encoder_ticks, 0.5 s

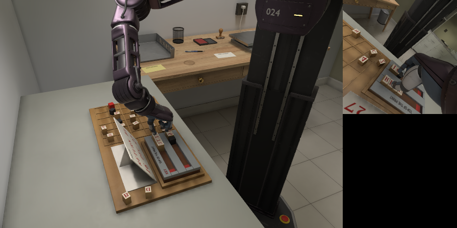R joints 68 51 -115 83 -64 67 52, 340 -250 86, -2 -3 -100, -83 55 0, 17, tips 12 19 104, 12 60 106, 5 37 61, -8 34 55, -18 33 49. Torso joints 822. Base. Camera 874 130 591, -70 -44 -56, -54 84 0
2827,2631,745,2994,1321,2812,2645,17,12,19,104,12,60,106,5,37,61,-8,34,55,-18,33,49,822,0,0,2048

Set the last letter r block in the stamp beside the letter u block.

2818,2810,654,3189,1141,2801,2677,16,12,19,104,13,59,105,5,37,62,-8,33,55,-18,33,49,822,0,0,2048
